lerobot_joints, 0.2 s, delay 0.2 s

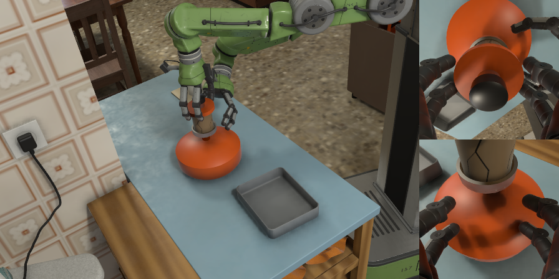R joints -5 2 29 57 70 -68 40, 620 17 101, 45 71 -54, 84 -54 -1, 75, tips 18 -45 147, 18 45 147, -18 45 147, -18 -46 147. L joints -13 39 37 23 137 123 -151, 652 66 202, 0 0 -100, -52 -85 0, 76, tips 19 46 147, 18 -46 147, -18 -46 147, -18 46 147. Torso joints 812. Base. Camera 762 1087 900, -9 -78 -62, -96 23 -14
{"right_j1.pos": -5.1, "right_j2.pos": 2.0, "right_j3.pos": 29.1, "right_j4.pos": 57.1, "right_j5.pos": 70.3, "right_j6.pos": -68.2, "right_j7.pos": 40.1, "right_grip.pos": 59, "right_thumb_x.pos": 18.4, "right_thumb_y.pos": -45.3, "right_thumb_z.pos": 146.7, "right_index_x.pos": 18.4, "right_index_y.pos": 45.5, "right_index_z.pos": 146.7, "right_middle_x.pos": -18.4, "right_middle_y.pos": 45.2, "right_middle_z.pos": 146.6, "right_ring_x.pos": -18.4, "right_ring_y.pos": -45.9, "right_ring_z.pos": 146.7, "left_j1.pos": -12.9, "left_j2.pos": 39.0, "left_j3.pos": 37.3, "left_j4.pos": 22.7, "left_j5.pos": 137.4, "left_j6.pos": 123.0, "left_j7.pos": -151.4, "left_grip.pos": 60, "left_thumb_x.pos": 18.5, "left_thumb_y.pos": 45.8, "left_thumb_z.pos": 146.7, "left_index_x.pos": 18.4, "left_index_y.pos": -46.0, "left_index_z.pos": 147.0, "left_middle_x.pos": -18.4, "left_middle_y.pos": -46.1, "left_middle_z.pos": 146.8, "left_ring_x.pos": -18.4, "left_ring_y.pos": 45.9, "left_ring_z.pos": 146.7, "t1.pos": 811.6, "forward.pos": 0.0, "left.pos": 0.0, "turn_left.pos": 0.0}

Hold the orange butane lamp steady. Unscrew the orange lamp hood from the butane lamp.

{"right_j1.pos": -5.5, "right_j2.pos": 1.9, "right_j3.pos": 28.7, "right_j4.pos": 57.2, "right_j5.pos": 69.8, "right_j6.pos": -66.9, "right_j7.pos": 39.4, "right_grip.pos": 60, "right_thumb_x.pos": 18.4, "right_thumb_y.pos": -46.2, "right_thumb_z.pos": 147.0, "right_index_x.pos": 18.4, "right_index_y.pos": 46.0, "right_index_z.pos": 147.0, "right_middle_x.pos": -18.4, "right_middle_y.pos": 45.1, "right_middle_z.pos": 146.7, "right_ring_x.pos": -18.4, "right_ring_y.pos": -44.8, "right_ring_z.pos": 146.7, "left_j1.pos": -12.7, "left_j2.pos": 37.8, "left_j3.pos": 38.1, "left_j4.pos": 23.9, "left_j5.pos": 137.2, "left_j6.pos": 123.5, "left_j7.pos": -149.1, "left_grip.pos": 41, "left_thumb_x.pos": 18.5, "left_thumb_y.pos": 33.4, "left_thumb_z.pos": 146.7, "left_index_x.pos": 18.4, "left_index_y.pos": -34.9, "left_index_z.pos": 147.0, "left_middle_x.pos": -18.4, "left_middle_y.pos": -33.9, "left_middle_z.pos": 146.8, "left_ring_x.pos": -18.4, "left_ring_y.pos": 33.6, "left_ring_z.pos": 146.7, "t1.pos": 811.4, "forward.pos": 0.1, "left.pos": 0.1, "turn_left.pos": 0.0}
